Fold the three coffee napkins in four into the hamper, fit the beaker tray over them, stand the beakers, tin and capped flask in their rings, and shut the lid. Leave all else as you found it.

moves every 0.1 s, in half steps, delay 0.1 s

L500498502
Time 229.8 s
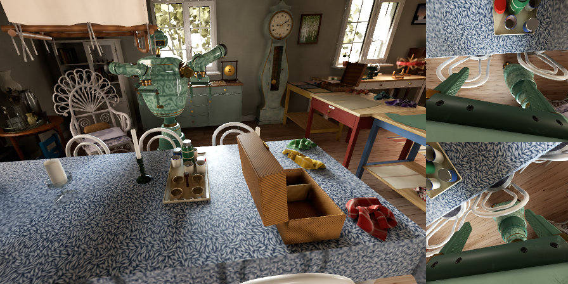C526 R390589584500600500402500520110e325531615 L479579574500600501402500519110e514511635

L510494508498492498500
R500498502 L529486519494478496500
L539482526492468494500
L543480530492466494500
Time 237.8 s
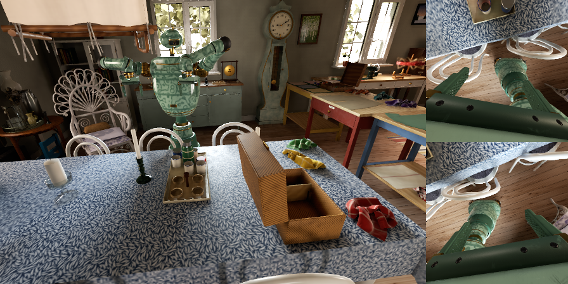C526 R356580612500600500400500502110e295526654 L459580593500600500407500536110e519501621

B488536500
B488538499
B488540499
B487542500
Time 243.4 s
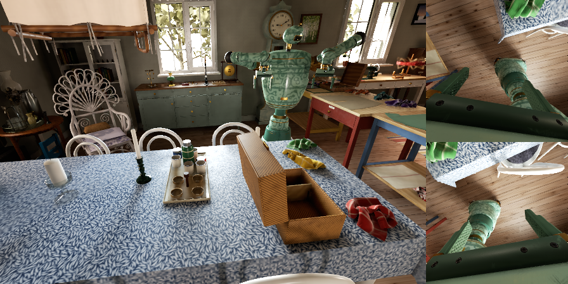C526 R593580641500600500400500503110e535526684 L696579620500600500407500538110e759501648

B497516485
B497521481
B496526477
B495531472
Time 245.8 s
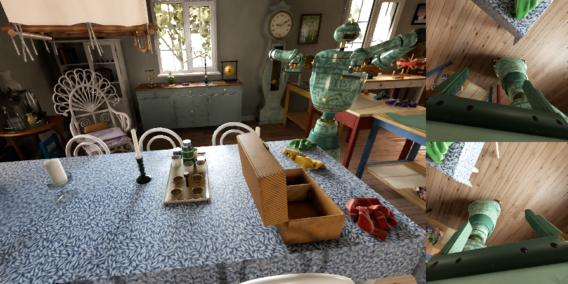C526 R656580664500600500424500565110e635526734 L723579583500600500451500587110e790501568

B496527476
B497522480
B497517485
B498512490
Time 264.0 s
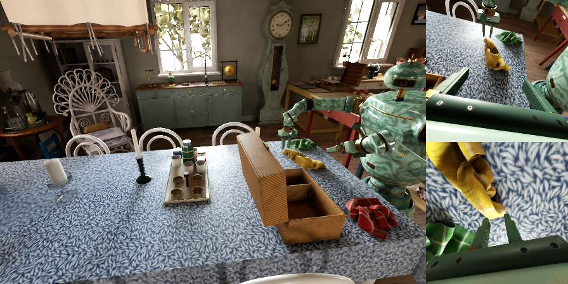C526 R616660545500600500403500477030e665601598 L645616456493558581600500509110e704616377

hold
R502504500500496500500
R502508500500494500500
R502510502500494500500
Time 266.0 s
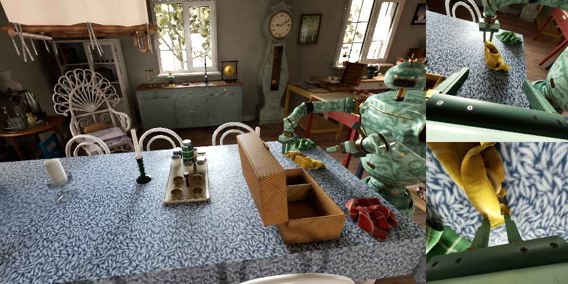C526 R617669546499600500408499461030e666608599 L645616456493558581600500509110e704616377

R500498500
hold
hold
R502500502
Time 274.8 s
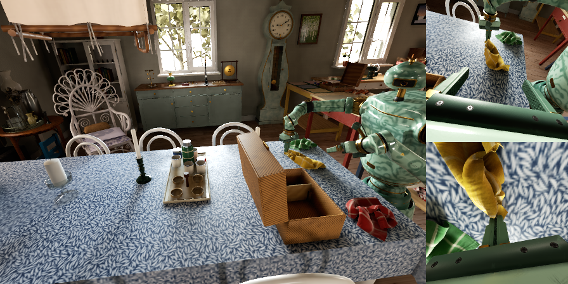C526 R618664545500600500408500461002e665605599 L645616456493558581600500509110e704616377

R504468496
R510460490500502502500
R515448483498504506500
R517442479498506506500
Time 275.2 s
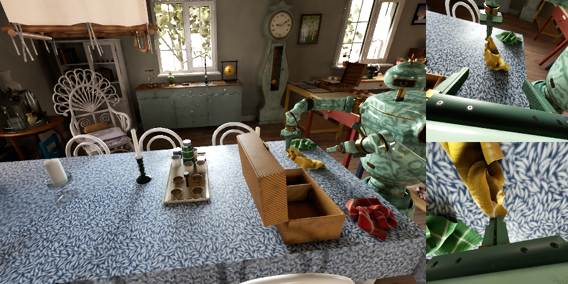C526 R619657543499600500408499462002e665602599 L645617456493558581600500509110e704616377

R517444479498508506500
R515444479498506508500
R517444479496506508500
R517442479496506506500
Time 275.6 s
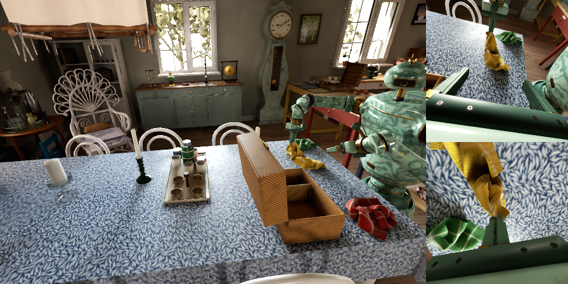C526 R622645539493600499406493466002e665595600 L645617456493557581600500509110e704616377

R517442481498506506500
R515444481498506506500
R517444479496506506500
R517442479496508508500
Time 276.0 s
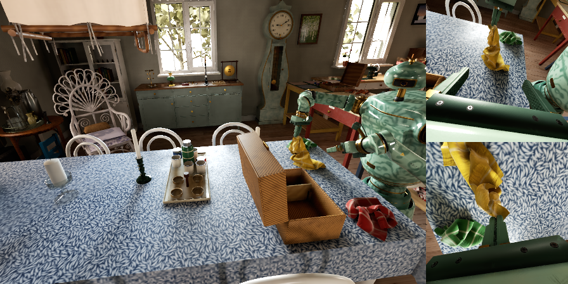C526 R626631534487599497405487472002e666585600 L645617456493557581600500509110e704616377

R517442479498508508500
R515444481498506508500
R515442481496506508500
R513438483496506508500
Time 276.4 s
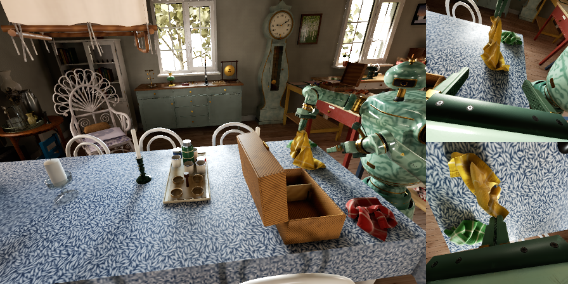C526 R629620530481598496405481477002e666579598 L645617456493557582600500509110e704616377

R509434484498506510500
R507434484499506512500
R507434486499506512500
R507434486497506512500
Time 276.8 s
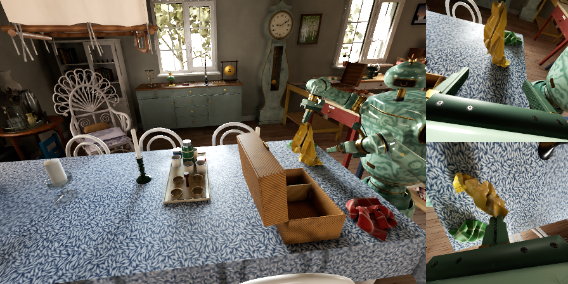C526 R631606526473596496406473481002e668570596 L645617456493557582600500509110e704616377

R507432486497506512500
R507432486499506512500
R507434486499506512500
R507434486499506512500
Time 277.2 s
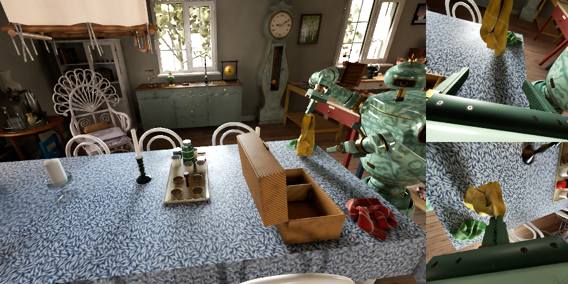C526 R632590523463593496408463487002e672558592 L645617456493557581600500509110e704616377

R505432486497506512500
R507432486497506512500
R507438488499506512500
R506460492
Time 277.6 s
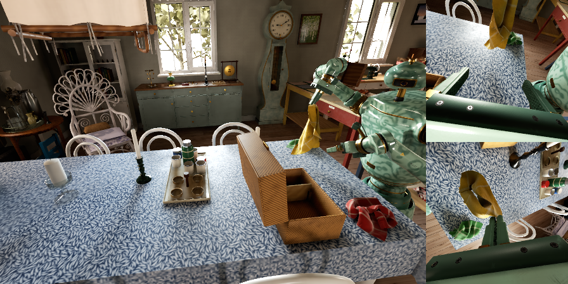C526 R633578520456590496411456491002e674552589 L645617456493558581600500509110e704616377

hold
R500498500500500502500
hold
hold
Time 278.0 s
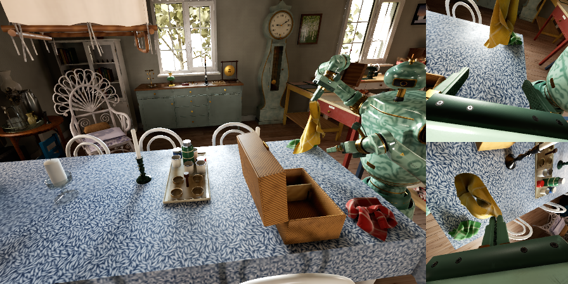C526 R634574519454589496412454492002e676549588 L645617456493558581600500509110e704616377

hold
hold
hold
hold
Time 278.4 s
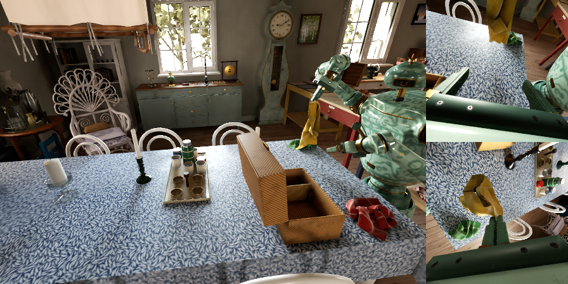C526 R634574519454589496412454492002e676549588 L645617456493558581600500509110e704616377

hold
hold
hold
hold
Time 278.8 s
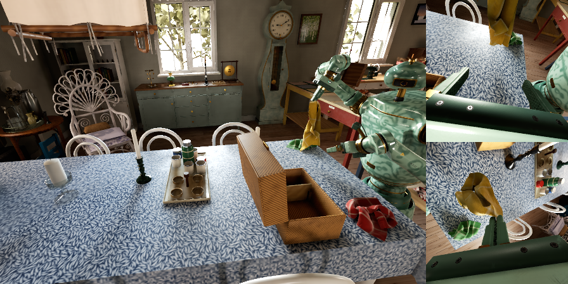C526 R634574519454589496412454492002e676549588 L645617456493558581600500509110e704616377

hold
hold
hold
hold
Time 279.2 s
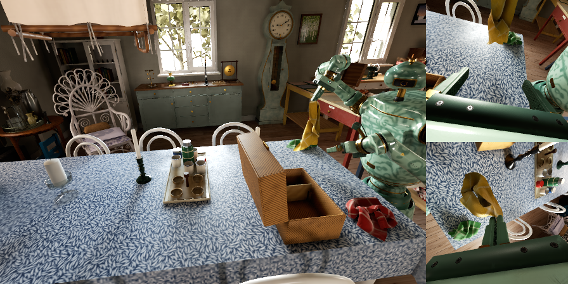C526 R634574519454589496412454492002e676549588 L645617456493558581600500509110e704616377

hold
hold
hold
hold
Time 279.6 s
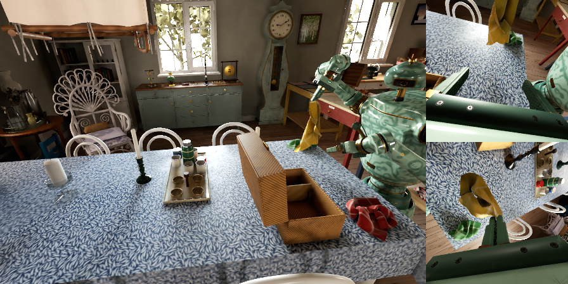C526 R634574519454589496412454492002e676549588 L645617456493558581600500509110e704616377

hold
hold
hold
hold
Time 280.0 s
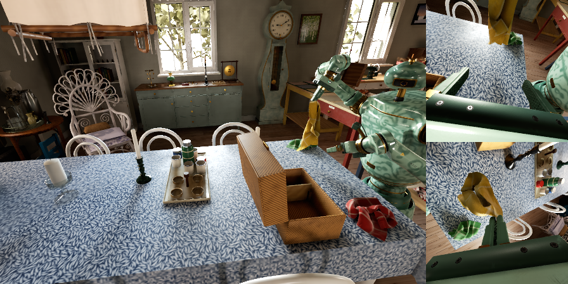C526 R634574519454589496412454492002e676549588 L645617456493558581600500509110e704616377

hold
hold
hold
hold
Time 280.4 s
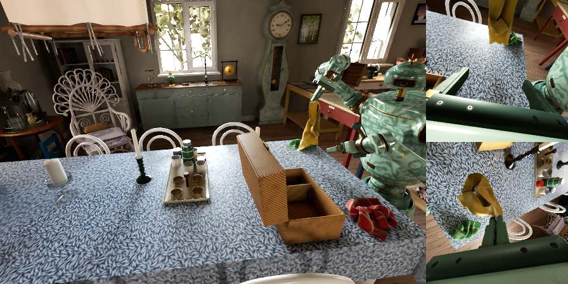C526 R634574519454589496412454492002e676549588 L645617456493558581600500509110e704616377

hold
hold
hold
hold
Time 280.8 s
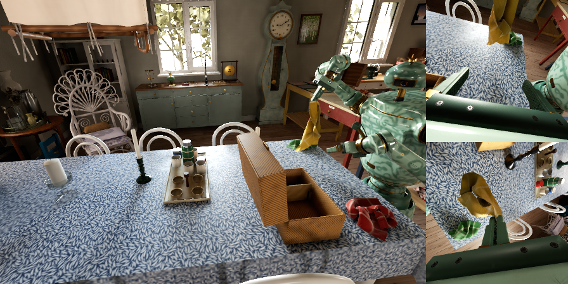C526 R634574519454589496412454492002e676549588 L645617456493558581600500509110e704616377

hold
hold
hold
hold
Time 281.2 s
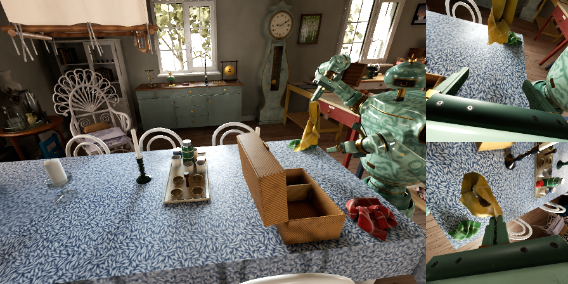C526 R634574519454589496412454492002e676549588 L645617456493558581600500509110e704616377

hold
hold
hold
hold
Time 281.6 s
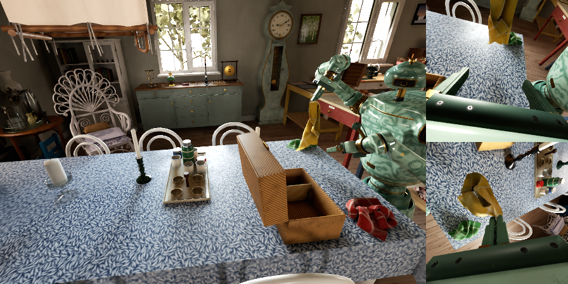C526 R634574519454589496412454492002e676549588 L645617456493558581600500509110e704616377

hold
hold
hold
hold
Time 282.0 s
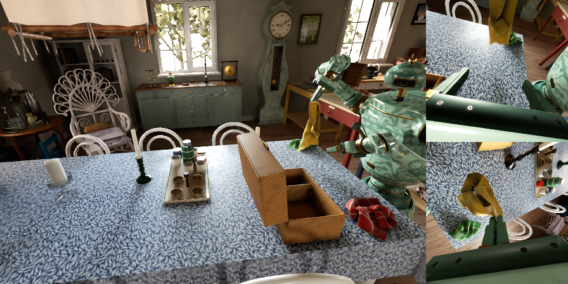C526 R634574519454589496412454492002e676549588 L645617456493558581600500509110e704616377

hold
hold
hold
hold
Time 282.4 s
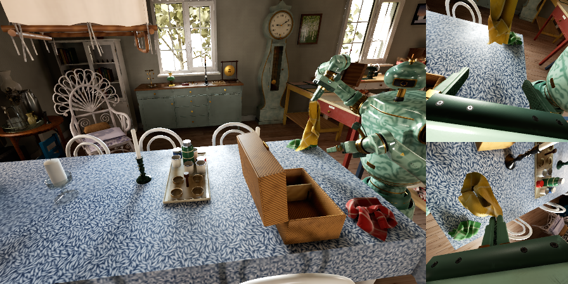C526 R634574519454589496412454492002e676549588 L645617456493558581600500509110e704616377

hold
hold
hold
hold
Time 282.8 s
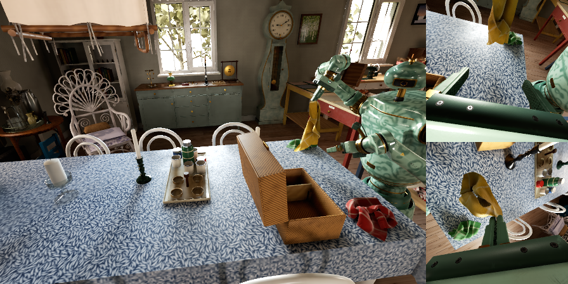C526 R634574519454589496412454492002e676549588 L645617456493558581600500509110e704616377

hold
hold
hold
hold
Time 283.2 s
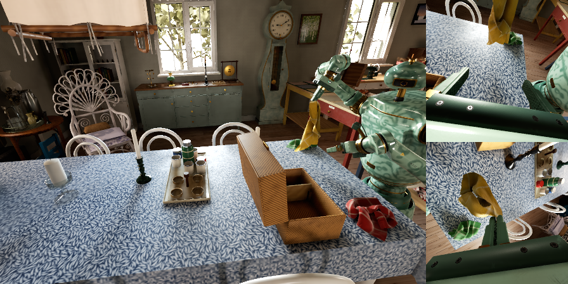C526 R634574519454589496412454492002e676549588 L645617456493558581600500509110e704616377

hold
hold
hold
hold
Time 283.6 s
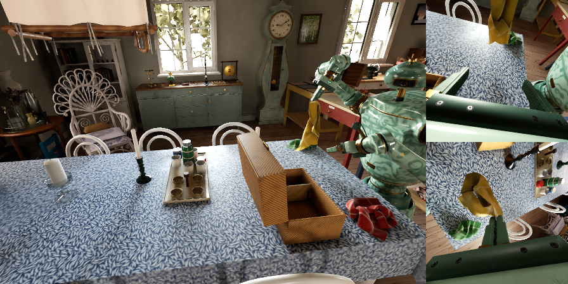C526 R634574519454589496412454492002e676549588 L645617456493558581600500509110e704616377

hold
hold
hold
L507510528506488502460
L512520553512476505460
